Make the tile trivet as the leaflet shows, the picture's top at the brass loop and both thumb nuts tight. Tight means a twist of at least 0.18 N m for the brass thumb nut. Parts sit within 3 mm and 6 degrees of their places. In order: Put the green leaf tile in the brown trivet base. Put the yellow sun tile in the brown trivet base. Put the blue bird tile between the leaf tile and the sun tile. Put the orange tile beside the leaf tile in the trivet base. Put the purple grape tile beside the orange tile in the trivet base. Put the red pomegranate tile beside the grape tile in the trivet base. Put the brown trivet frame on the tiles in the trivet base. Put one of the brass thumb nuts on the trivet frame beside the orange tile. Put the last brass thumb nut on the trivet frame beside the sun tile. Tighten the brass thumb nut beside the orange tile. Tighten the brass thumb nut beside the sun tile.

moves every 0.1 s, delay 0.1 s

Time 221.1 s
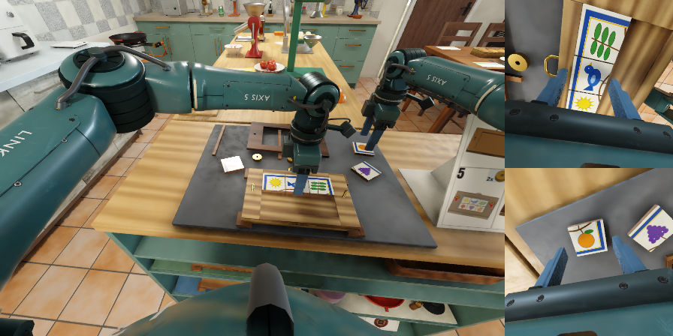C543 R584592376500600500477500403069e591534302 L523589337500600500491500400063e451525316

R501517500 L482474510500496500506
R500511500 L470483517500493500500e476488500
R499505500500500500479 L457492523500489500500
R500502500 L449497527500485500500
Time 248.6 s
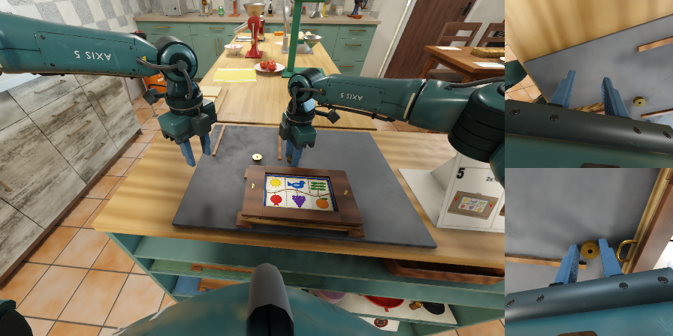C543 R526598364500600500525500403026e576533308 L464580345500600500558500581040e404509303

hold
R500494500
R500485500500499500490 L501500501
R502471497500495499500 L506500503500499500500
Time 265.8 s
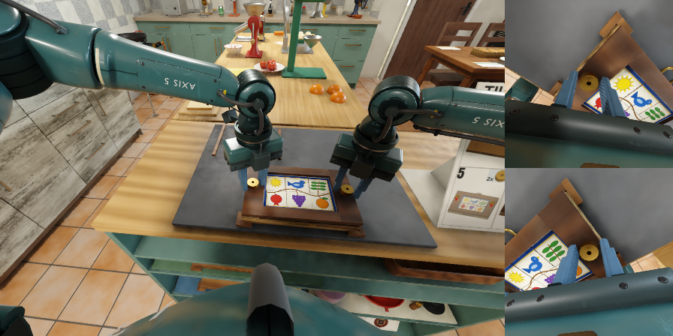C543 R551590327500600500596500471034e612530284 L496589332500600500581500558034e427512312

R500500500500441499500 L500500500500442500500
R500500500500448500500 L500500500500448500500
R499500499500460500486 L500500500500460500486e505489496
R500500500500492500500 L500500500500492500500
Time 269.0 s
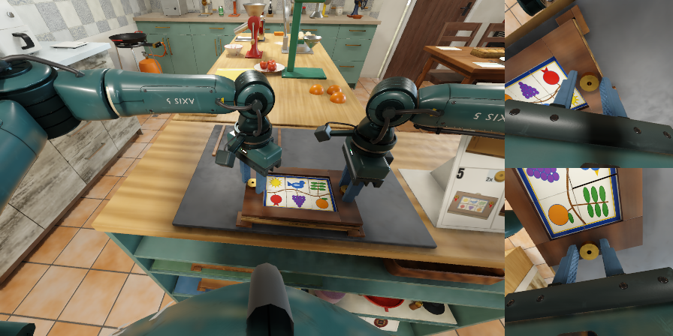C543 R551590326500600500501500600034e611525284 L496589332500600500421499562034e423529316

R500500499500444500500 L500500500500444500500
R500500499500440500500e500502500 L500499500500441500500
R500500500500440500500 L500500500500441500500
R500500500500440500500 L500500500500440500500
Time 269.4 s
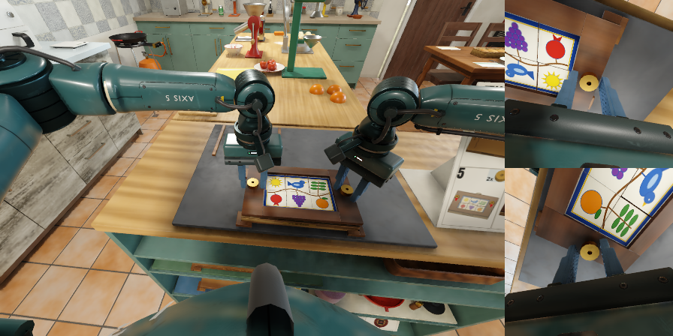C543 R550590326500600500425500566034e612526284 L496589332500600500402500481034e424527316

R501500500500441499500 L500500500500441500500e501492499
R501500501501440500500 L500500500500440500500
R500500500500440500500e500501500 L500500500500440500500
R501500500500441500500 L501500500500441500500
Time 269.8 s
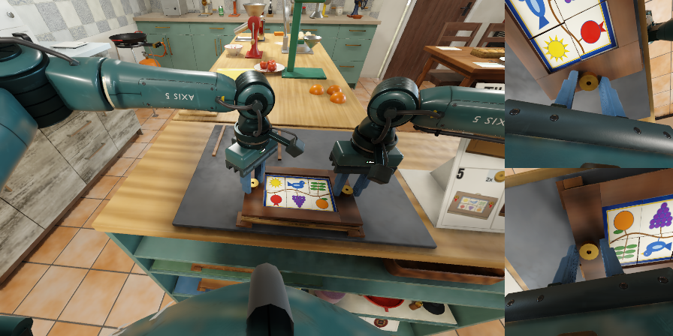C543 R551590326500600500400500494034e612527284 L496589332499600500444500417034e424525315

R500499501500441500500 L500500500500440500500
R501500500500440500500 L500500500500440500500e501490498
R500500500501440500500 L500500500500440500500
R500500500501440500500e501500499 L500500500500441500500
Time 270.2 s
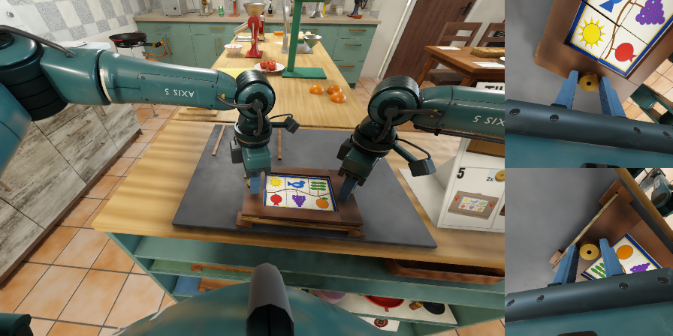C543 R551590326500600500452500412034e613529284 L496589332500600500540501408034e425520315

R500501501500440499500 L500500500500441500500
R500500501500441499500 L500500500500441500500
R500500501500440500500 L500500500500440500500
R500500500500440500500e500501500 L500500500500440500500e504489497
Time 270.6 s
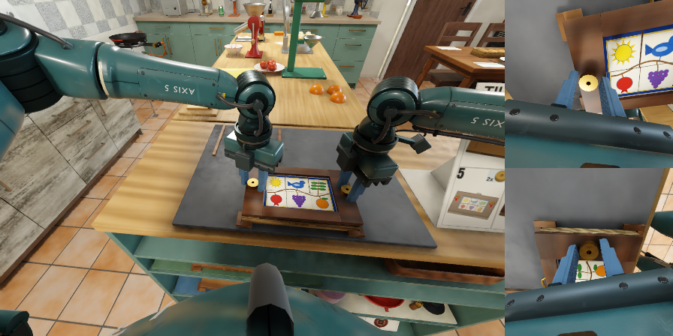C543 R551590327500600500538500407034e612530284 L496589332500600500596501473034e426517314

R500500500500441500500 L500500500500440500500
R499500500500440500500 L500500500500440500500
R500500501500440499500 L500500500500441500500
R500500500500440499500e499499501 L500499500500440500500
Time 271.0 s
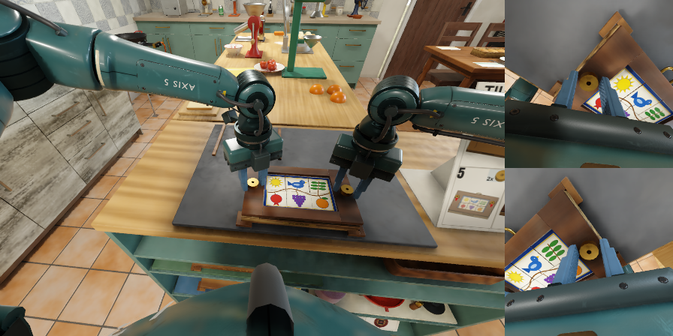C543 R551590327500600500596500472034e612531284 L496589332500600501581500559034e427513313

R499500500500442500500 L500500500499442500500
R499500500500448500500 L500500500500448500500
R500500500500458500500 L500500500500457500500
R500500500500475500500 L500500500500474500500
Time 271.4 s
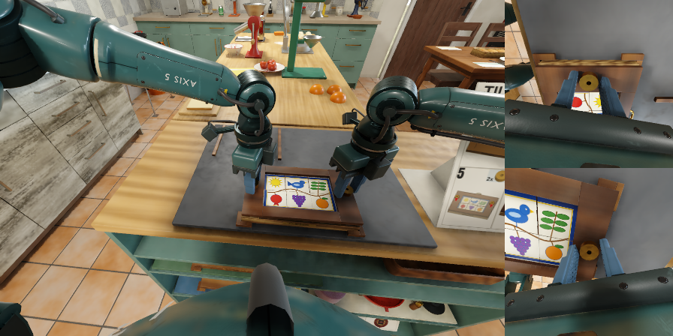C543 R551590327500600500592500540034e612531284 L496589332500600501524499597034e429509312

R500500500500491500500
hold
R500500500500500500500
R500500500500503500486 L500500500500503500486
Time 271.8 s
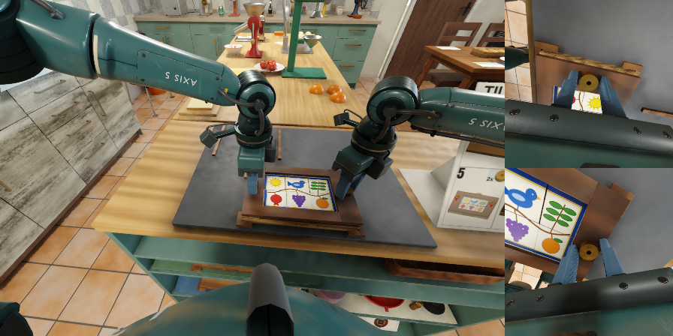C543 R551590327500600500585500553034e612532284 L496589332500600501510499600034e429508311

R500500500500517500500 L500500500500517500500
R500500500500534500500e500496500 L500500500500535500500e498505502
R500500500500548500500 L500500500500548500500
R500500500500556500500 L500500500500555500500
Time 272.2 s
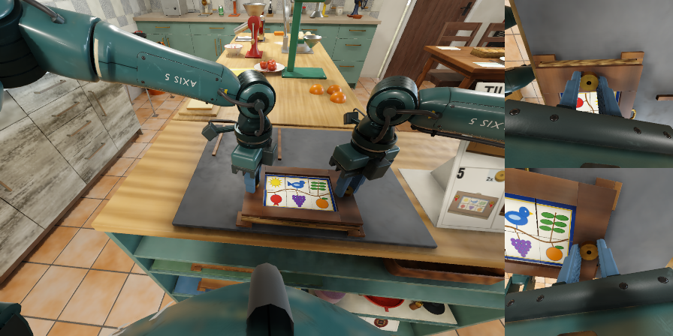C543 R551590327500600500599500511026e612531284 L496589332500600500552500585026e428510312

R500500500500559500491 L500500500500559500492
R500500500500560501500e500496499 L500500501500560500500
R500500500500560501500 L500500501500560500500
R500500500500560501500 L500500501500560500500
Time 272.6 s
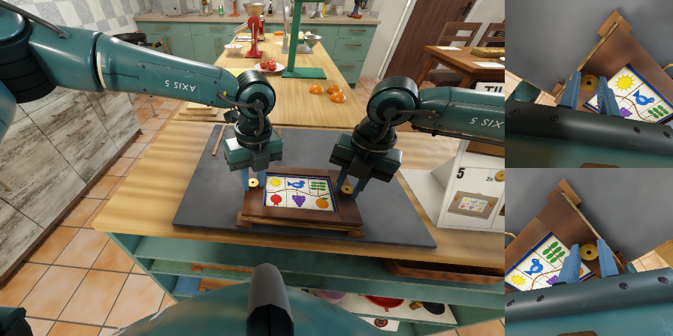C543 R551590327500600500571500430025e612530284 L496589332499600500599501513025e426516314

R500500499500560500500 L500500501500560499500e497507502
R500500499500560500500 L501500501500559499500
R500500499500560500500e500495499 L500500500500560499500
R500500499500559501500 L500500500500560500500
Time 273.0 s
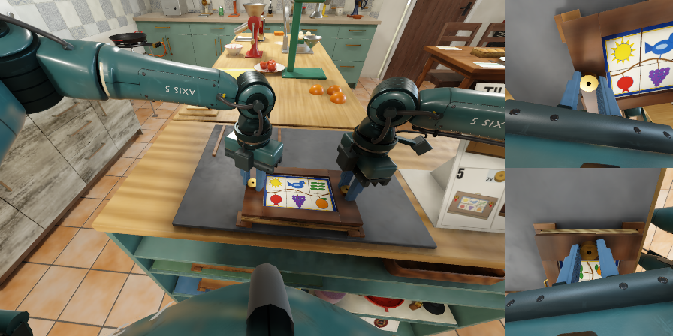C543 R551590326500600500490500401025e612529284 L496589332500600500573500431025e425520314

R500500499500560501500 L500500500500560500504
R500500499500560500500 L500500500500559500500
R500500499499560500500e499496500 L500500500500560499500e498505501
R500500499499559500500 L500500500500560499500
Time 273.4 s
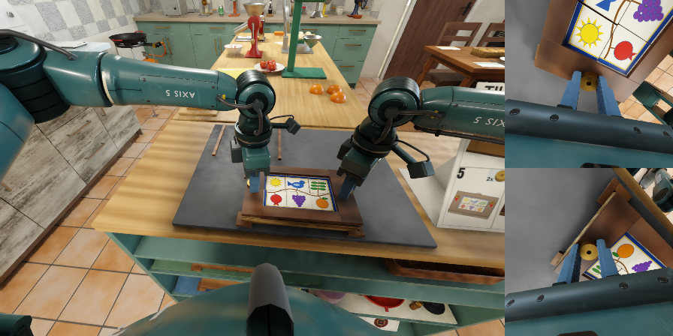C543 R551590326500600500416500445025e612528284 L496589332499600500492500400025e424523315

R500500500500560500500 L500500500500560500500
R500500500500561500500 L500500500500560500500
R500500500500560500500e499495500 L500500500500560500500
R500500500500560500500 L500500500500560500500
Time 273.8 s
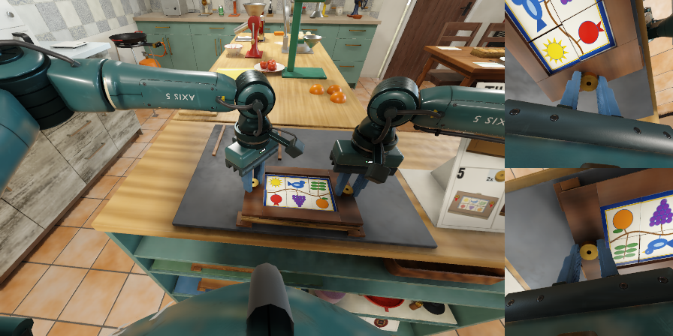C543 R551590326500600500405500532025e612527284 L496589332499600500417500444025e424526316

R500501500500559500500 L500500500500559500500e498502500
R500501500500559501500 L500500500500559500500
R500501500500560501500e498494500 L500500500500560500500
R500500500500559500500 L500500500500559499500
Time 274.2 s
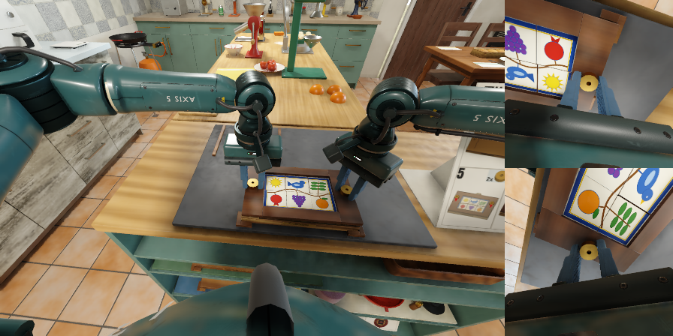C543 R550590326500600500454500589025e612526284 L496589332499600500402499518025e424527316

R500500500499552500500 L500500500500553499500
R500500500499540500514 L500500500500541500515
R500500499500508500509 L500500500500508500509
R500500499500475500500 L500500500500475500500
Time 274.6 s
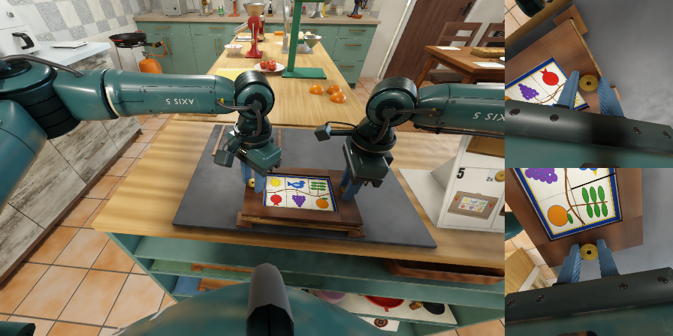C543 R550590326500600500515500599034e611524284 L496589332500600501431499573034e423530316

R500500500500454500500 L500500500500453500500e500493499
R500500500500444500500 L501500500500444500500
R500500500500441500500e502502499 L501500500500441500500
R501500500500440500500 L500500500499440500500
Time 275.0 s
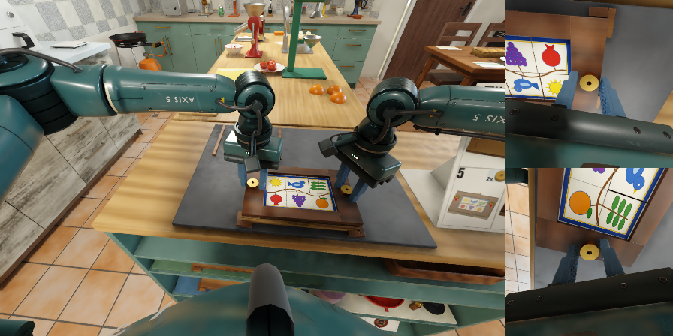C543 R550590326500600500451500587034e612526284 L496589332500600501401499515034e423528316

R501500500501441500500 L500500500500440500500
R500500500501440500500 L500500500500440500500
R500500500500440499500e500501500 L500500499500441500500e501492499
R500500500500441499500 L500500500500441500500
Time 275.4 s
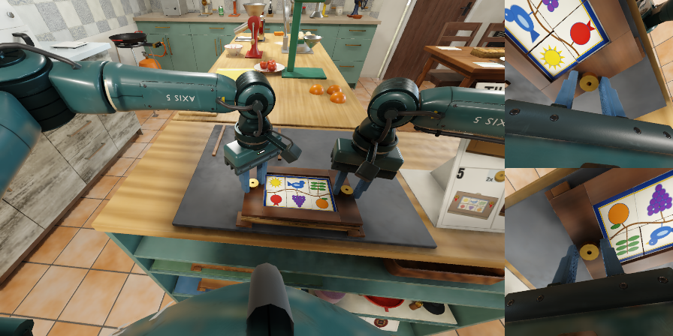C543 R551590326500600500401500516034e612527284 L496589332500600500427500432034e424526316

R500500500500441500500 L500500500500440500500
R501500500500441500500e501502499 L500500500500441500500
R501500501500441500500 L500500500500441500500
R500500501500440500500 L500499500500440500500
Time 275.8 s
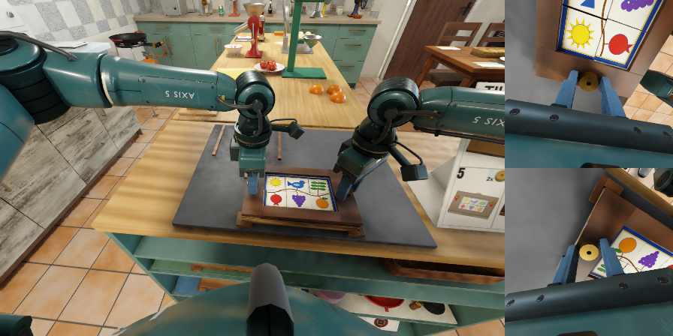C543 R551590326500600500433500426034e612528284 L496589332500600500518500402034e424522315

R500500500500440500500e500501500 L500500500500440500500e502489498
R500500500500440500500 L500500500500440500500
R500500501500441500500 L500500500500441500500
R500500501500440500500 L500500500500441500500
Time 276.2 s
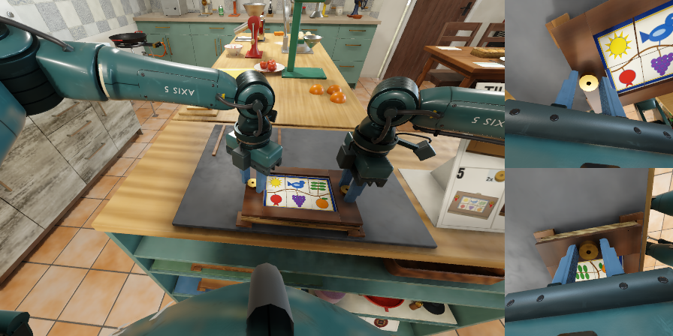C543 R551590327500600500515500401034e612530284 L496589332500600500588500452034e425519314

R500500501501440500500e500501500 L500500500500440501500
R500500500501440500500 L500500500500440500500
R500500500500441499500 L500500500500441500500
R499500500500441499500 L500500500500441500500e505487496
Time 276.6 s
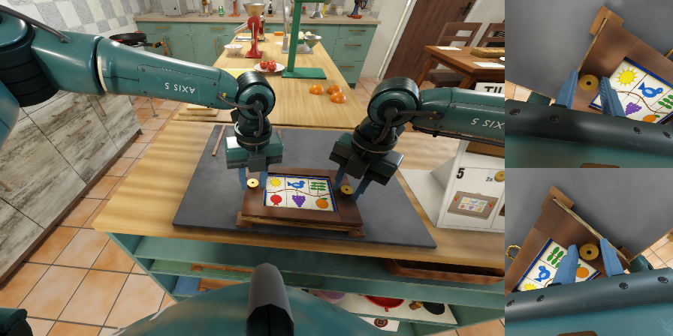C543 R551590327500600500581500441034e613530284 L496589332500600500596500528034e426516314

R499500500500441500500e500500500 L500500500500440500500
R500500500500441500500 L500499500500442500500
R500500500500447500500 L500500500500448500500
R500500500500460500483 L500500500499460500483
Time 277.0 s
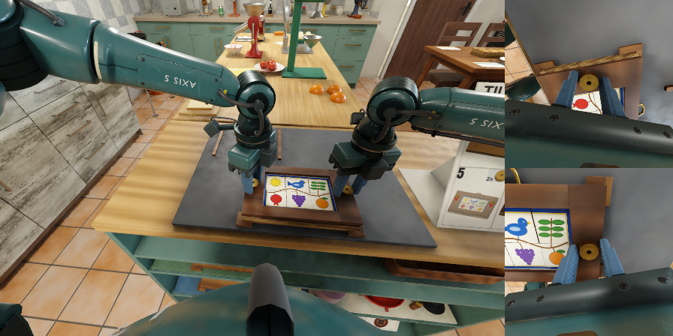C543 R551590327500600500597500524034e612531284 L496589332500600501541500591034e428510312

R500500500500493500500 L500500500500492500500
R500500500500526500500e498496501 L500500500500525500500
R500500500500547500500 L500500500500547500500
R500500500500556500500 L500500500500556500500
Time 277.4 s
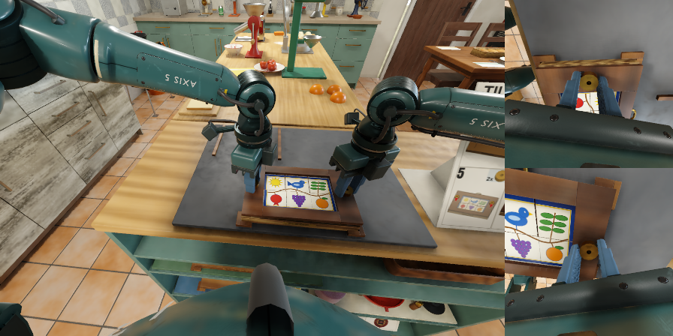C543 R551590327500600500600500509026e612531284 L496589332500600500553500585026e428511312

R500500500500559500500 L500500500500559500500
R500500500500559500500e500498500 L500500500500560500500
R500500500500560500500 L500500500500560500500
R500500500500560501500e500496499 L500500500500560500500
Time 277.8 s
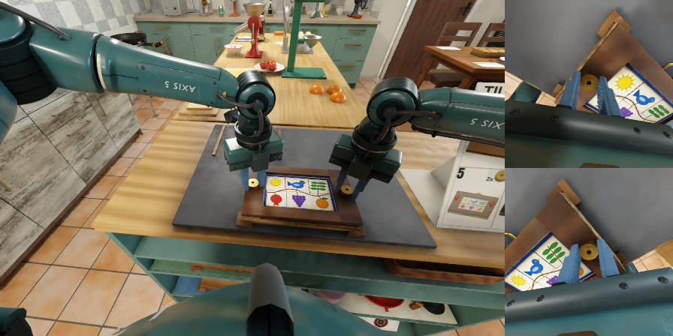C543 R551590327500600500578500437026e612531284 L496589332499600500597500523026e426515313

R500500500500560501500 L500500500500560500500e498508502
R500500499500560501500 L501500500500560500500
R500500499500559500500 L501500500500559500500
R500500499500560500500 L501500500500560500500
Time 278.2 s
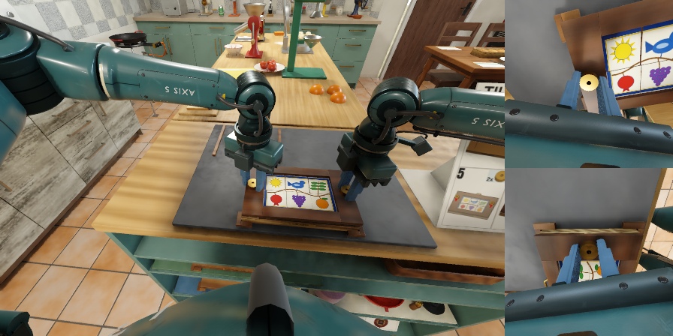C543 R551590326500600500500500400026e612529284 L496589332499600500579501439026e425519314

R500500499500560500500e500496499 L501500500500560499500e498505501
R500500499500560501500 L501500500499560499500
R500500499500559501500 L501500500500559500500
R500500499499559500500e498496501 L501500500500559500500
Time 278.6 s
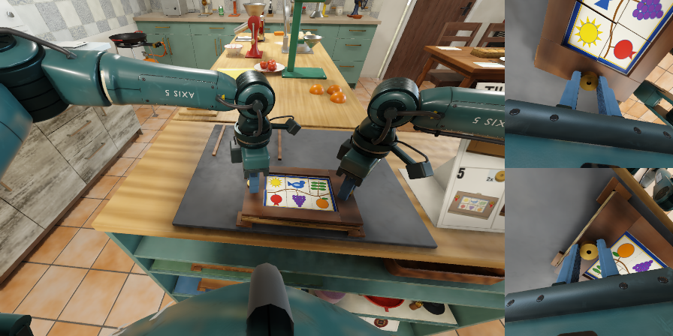C543 R551590326500600501416500446026e612528284 L496589332499600500491500400026e424523315

R500500499499560500500 L501500500500560500500
R500500499500559501500 L501500500499558499500
R500500499500551501500 L501500500499551499500
R499500500500541500500 L501500499500541500500e499501500
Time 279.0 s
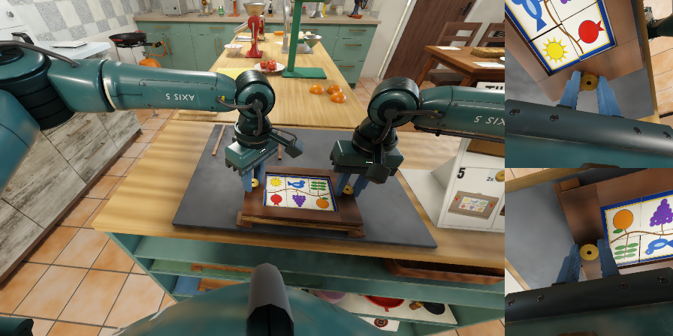C543 R551590326500600500404500527027e612527283 L496589332500600500420500440027e424526316

R500500501500534500500 L500500500501534500500
R500500500500529500500e499496500 L500500500500530500500
R500500500500526500500 L500500500500526500500
R500500500500523500500 L500500500500522500500
